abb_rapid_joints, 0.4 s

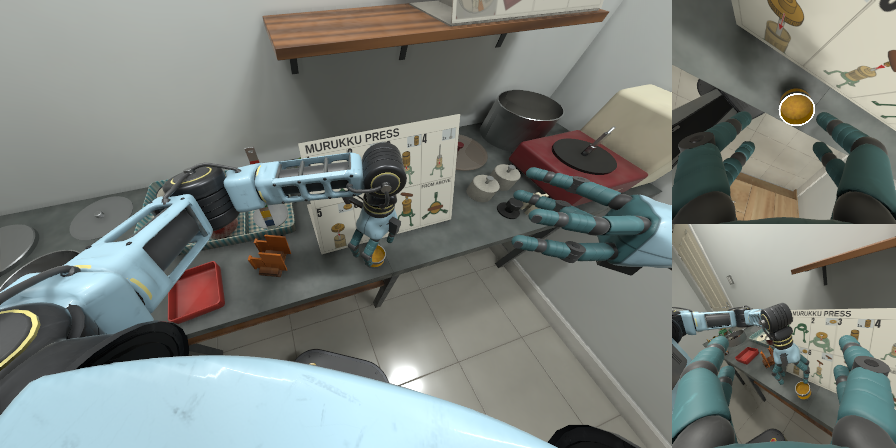R joints -22 50 42 136 130 -64 60, 360 -200 1147, 34 93 -15, 89 -37 -26, 112, tips 19 -66 131, 19 66 131, -19 66 131, -19 -66 131. L joints 69 17 -77 99 -105 96 49, 399 -20 906, -6 -7 -100, 86 -51 -1, 67, tips 18 42 131, 19 -42 132, -19 -41 131, -19 41 131. Torso joints 685. Base. Head 12 55. Camera 123 13 1374, 56 12 -82, 20 -98 0
T_ROB_R: MoveAbsJ [-21.9,50.5,41.7,136.3,129.7,-64.4,59.7], vmax, fine, tool0;
T_ROB_R: g_MoveTo 111.7;
T_ROB_R: Set_thumb [18.6,-65.8,131.2];
T_ROB_R: Set_index [18.6,65.7,131.2];
T_ROB_R: Set_middle [-18.6,65.7,131.2];
T_ROB_R: Set_ring [-18.6,-65.7,131.2];
T_ROB_L: MoveAbsJ [69.3,16.5,-76.8,99.4,-104.8,96.1,48.7], vmax, fine, tool0;
T_ROB_L: g_MoveTo 67.1;
T_ROB_L: Set_thumb [18.5,41.5,131.3];
T_ROB_L: Set_index [18.6,-41.8,131.5];
T_ROB_L: Set_middle [-18.6,-41.4,130.9];
T_ROB_L: Set_ring [-18.6,41.4,130.9];
Set_torso [685.3];
Set_base [0.0,0.0,0.0];
Set_head [11.8,55.1];

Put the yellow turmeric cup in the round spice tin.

T_ROB_R: MoveAbsJ [-21.9,50.5,41.6,136.3,129.7,-64.3,59.7], vmax, fine, tool0;
T_ROB_L: MoveAbsJ [67.9,11.1,-78.9,92.7,-107.6,92.6,47.9], vmax, fine, tool0;
T_ROB_L: g_MoveTo 67.5;
T_ROB_L: Set_thumb [18.5,41.7,131.3];
T_ROB_L: Set_index [18.6,-42.1,131.5];
T_ROB_L: Set_middle [-18.6,-41.7,130.9];
T_ROB_L: Set_ring [-18.6,41.7,130.9];
Set_base [-0.1,0.1,0.0];
